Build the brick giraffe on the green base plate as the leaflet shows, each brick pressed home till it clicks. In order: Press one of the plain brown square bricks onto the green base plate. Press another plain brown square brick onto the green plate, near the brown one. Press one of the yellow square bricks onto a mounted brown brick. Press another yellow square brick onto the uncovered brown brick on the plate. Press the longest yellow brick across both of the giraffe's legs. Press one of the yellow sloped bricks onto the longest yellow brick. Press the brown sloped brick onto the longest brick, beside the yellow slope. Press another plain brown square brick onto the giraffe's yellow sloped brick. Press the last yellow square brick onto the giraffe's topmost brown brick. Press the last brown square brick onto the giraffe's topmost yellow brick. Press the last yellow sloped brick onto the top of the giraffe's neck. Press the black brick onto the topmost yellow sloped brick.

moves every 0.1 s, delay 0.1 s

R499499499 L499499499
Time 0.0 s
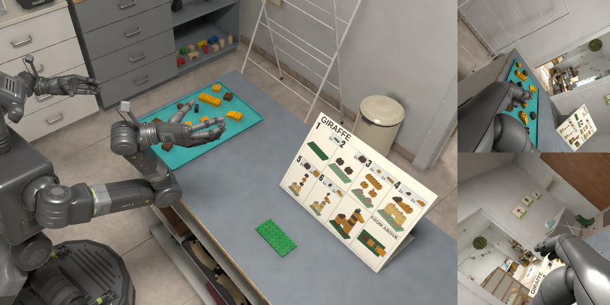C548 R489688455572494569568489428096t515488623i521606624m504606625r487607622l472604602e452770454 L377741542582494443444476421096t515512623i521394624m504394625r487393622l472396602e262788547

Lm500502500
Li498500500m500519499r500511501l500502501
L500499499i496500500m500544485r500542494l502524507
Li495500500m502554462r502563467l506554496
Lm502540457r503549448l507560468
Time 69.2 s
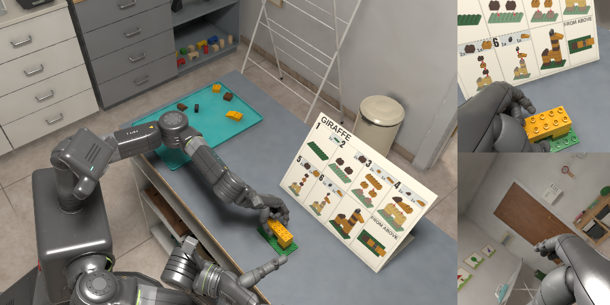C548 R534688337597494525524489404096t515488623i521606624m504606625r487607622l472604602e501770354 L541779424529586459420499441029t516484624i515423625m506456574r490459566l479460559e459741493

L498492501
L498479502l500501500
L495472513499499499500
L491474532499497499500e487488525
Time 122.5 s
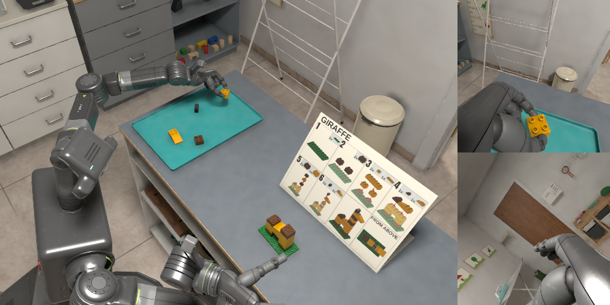C548 R533688337597494525524489404096t515488623i521606624m504606625r487607622l472604602e501770354 L501768567565573478468500405014t515474624i515433625m507457564r490459557l479459552e384741541

L517488444500507500500e513495500
L516490445500507500500e517497499
L516491445500507500500m500499500r500498499e518498499
L516491445500507500500e522496498
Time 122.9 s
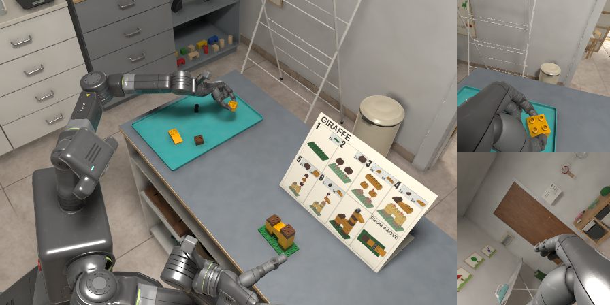C548 R534688337597494525524489404096t515488623i521606624m504606625r487607622l472604602e501769354 L508764544562573472459500409015t515474624i515433625m507456563r490458556l478458551e390739541

L516494444499507500500e526497497
L517491444499507500500e527495496
L516493444500507500500e528495495
L517493444500507500500
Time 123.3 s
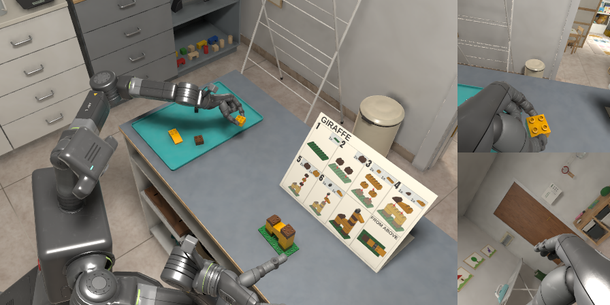C548 R533688337597494525524489404096t515488623i521606624m504606625r487607622l472604602e501770354 L515761521559573466450500413015t515474624i515433625m507455563r490457556l478458551e401738540

L517493445500507500500
L516494444500507500500
L516495445500507500500e535495487
L516495445500507500500e535493485
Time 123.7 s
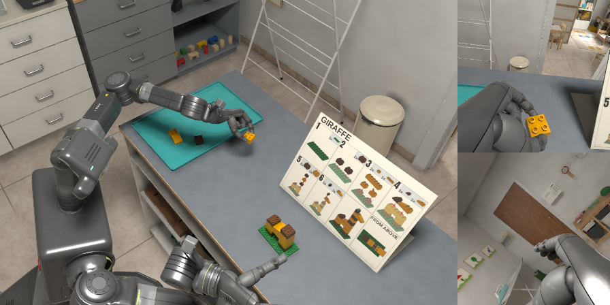C548 R534688337597494525524489404096t515488623i521606624m504606625r487607622l472604602e501770354 L522759498555573460442500419015t515474624i515433625m507455563r490457556l478458551e415736535

L517495445500506499500e537493482
L516495444500506499500e538495479
L516496445500507500500e537497477
L516496445500507500500e536496474
